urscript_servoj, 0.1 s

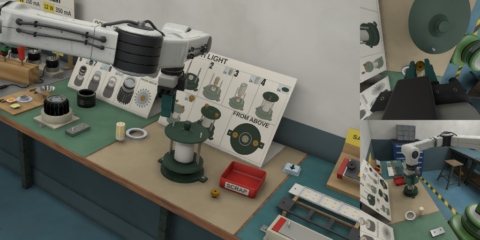R joints 76 86 -99 82 -93 81 -93, 772 -284 1010, -1 0 -100, -99 -17 1, 25. Torso joints 522. Camera -275 -771 1552, 83 35 -44, 43 -90 10
servoj([1.3276, 1.4949, -1.7234, 1.4342, -1.6214, 1.4172, -1.6235])
rq_move(188)
set_torso([0.522])

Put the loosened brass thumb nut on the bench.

servoj([1.2874, 1.4454, -1.7286, 1.4077, -1.6735, 1.3997, -1.4468])
rq_move(254)
